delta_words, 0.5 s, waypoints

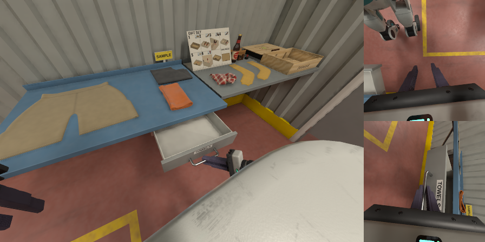R 114 551 275, -75 49 44, -24 -82 52, 12. L -354 334 41, 0 100 0, -86 0 -52, 45. Base. Head -32 46. Camera 1282, 0 72 70, 100 0 0

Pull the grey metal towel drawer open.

R right 17 near 37 tipaway 0 close 2 L right 0 B500500500 E500500
